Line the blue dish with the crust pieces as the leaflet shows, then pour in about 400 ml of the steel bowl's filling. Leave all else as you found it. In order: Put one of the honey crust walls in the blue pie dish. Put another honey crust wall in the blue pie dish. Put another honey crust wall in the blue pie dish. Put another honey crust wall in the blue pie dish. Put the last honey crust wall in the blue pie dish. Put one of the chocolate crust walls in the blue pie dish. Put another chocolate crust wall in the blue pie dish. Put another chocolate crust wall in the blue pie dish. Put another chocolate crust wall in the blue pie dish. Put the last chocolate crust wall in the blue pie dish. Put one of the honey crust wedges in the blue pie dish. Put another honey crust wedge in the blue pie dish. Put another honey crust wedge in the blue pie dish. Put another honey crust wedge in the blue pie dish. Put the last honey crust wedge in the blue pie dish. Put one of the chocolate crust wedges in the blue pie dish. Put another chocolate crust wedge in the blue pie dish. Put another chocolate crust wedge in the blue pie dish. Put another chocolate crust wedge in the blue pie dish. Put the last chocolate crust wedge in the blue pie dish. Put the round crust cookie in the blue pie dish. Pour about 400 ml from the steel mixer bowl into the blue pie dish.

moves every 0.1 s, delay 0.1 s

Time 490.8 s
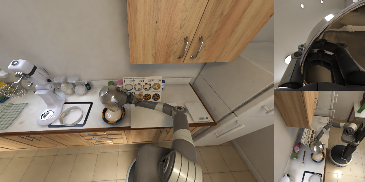C547 R460638373437425480429566477001t500454688i530482639m500479635r470485642e580655335 E511547

hold
hold
hold
hold
hold
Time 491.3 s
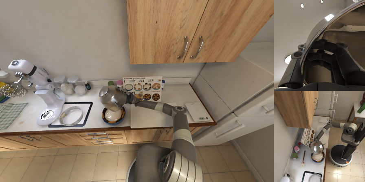C547 R460638373437425480429566477001t500454688i530482639m500479635r470485642e580655335 E511547

hold
hold
R504449501
R508416502e523455505
R508477500m500496496e507492499
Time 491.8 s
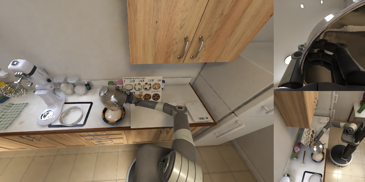C547 R460630373437425480429566476001t500455688i530482639m500479635r470485642e583650335 E511547

R502554499m500495494e489534493
R497515503t500512500m500494494e496512498
R499444501t500510500e510473504
R503480495m500494494e502495500
R501552496m500494493e488533494
